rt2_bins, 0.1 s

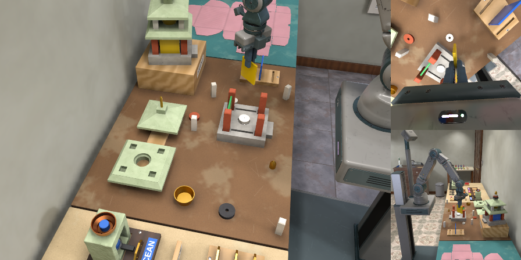R 466 -120 188, 0 0 -100, -66 -75 0, 5. Base. Camera 383 860 873, 18 -67 -72, -96 -26 0

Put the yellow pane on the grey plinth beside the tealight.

0 127 140 133 128 128 143 254 128 128 128
